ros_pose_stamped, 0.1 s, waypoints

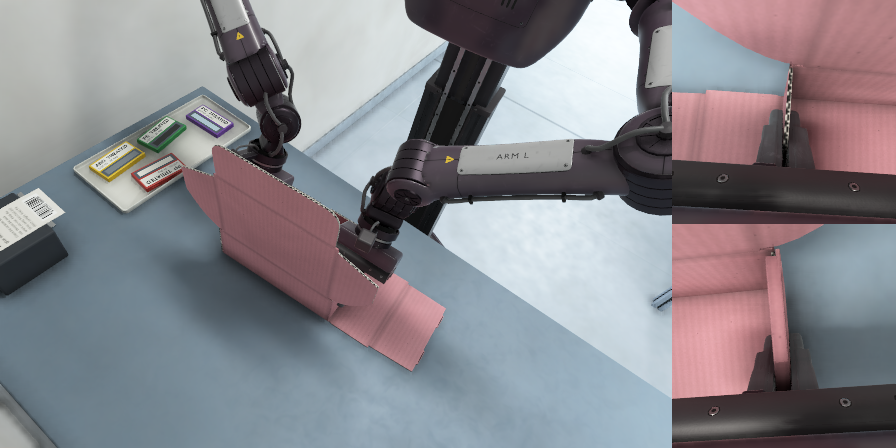R 452 -198 35, 43 -1 -90, -2 -100 0, 9. L 484 32 36, 57 -2 -82, -3 -100 0, 2. Base. Camera 852 140 732, -57 -23 -79, -52 84 13
right_pose: {position: {x: 0.4515, y: -0.1982, z: 0.0350}, orientation: {x: 0.976, y: -0.009, z: 0.219, w: 0.003}}
right_gripper: {position: 0.0092}
left_pose: {position: {x: 0.4840, y: 0.0316, z: 0.0355}, orientation: {x: 0.955, y: -0.013, z: 0.296, w: 0.004}}
left_gripper: {position: 0.0024}
base: {forward: 0.0000, left: 0.0000, turn_left: 0.000}

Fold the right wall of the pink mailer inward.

right_pose: {position: {x: 0.4503, y: -0.1970, z: 0.0225}, orientation: {x: 0.977, y: -0.014, z: 0.214, w: -0.004}}
right_gripper: {position: 0.0202}
left_pose: {position: {x: 0.4852, y: 0.0316, z: 0.0336}, orientation: {x: 0.952, y: -0.012, z: 0.305, w: 0.005}}
left_gripper: {position: 0.0005}
base: {forward: 0.0000, left: 0.0005, turn_left: 0.001}
